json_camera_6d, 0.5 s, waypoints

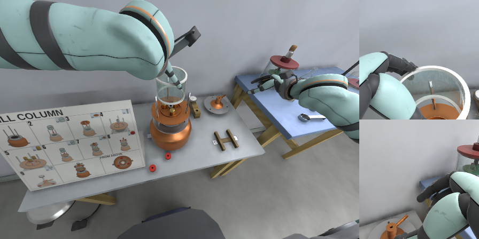R 287 -130 477, -61 7 79, 53 -70 47, 37, tips 13 5 105, 13 73 105, 5 37 63. L -31 -131 363, 39 26 88, 57 68 -45, 81, tips 12 15 100, 18 -92 103, 3 -89 105. Base. Head -14 37. Camera 527, 6 -62 -78
{"right": {"position": [0.287, -0.130, 0.477], "rotation": [-0.588, -0.707, -0.391, 0.531, -0.703, 0.473], "gripper": 0.037, "thumb": [0.013, 0.005, 0.105], "index": [0.013, 0.073, 0.105], "middle": [0.005, 0.037, 0.063]}, "left": {"position": [-0.031, -0.131, 0.363], "rotation": [0.724, -0.680, -0.113, 0.571, 0.684, -0.454], "gripper": 0.081, "thumb": [0.012, 0.015, 0.100], "index": [0.018, -0.092, 0.103], "middle": [0.003, -0.089, 0.105]}, "base": [0.000, 0.000, 0.000], "head": [-0.245, 0.647]}

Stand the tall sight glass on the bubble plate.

{"right": {"position": [0.287, -0.131, 0.477], "rotation": [-0.596, -0.698, -0.397, 0.517, -0.712, 0.475], "gripper": 0.037, "thumb": [0.013, 0.005, 0.105], "index": [0.013, 0.074, 0.105], "middle": [0.005, 0.037, 0.063]}, "left": {"position": [-0.035, -0.092, 0.411], "rotation": [0.723, -0.683, -0.110, 0.575, 0.681, -0.453], "gripper": 0.078, "thumb": [0.011, 0.008, 0.102], "index": [0.017, -0.079, 0.107], "middle": [0.005, -0.080, 0.107]}, "base": [0.000, 0.000, 0.000], "head": [-0.245, 0.649]}
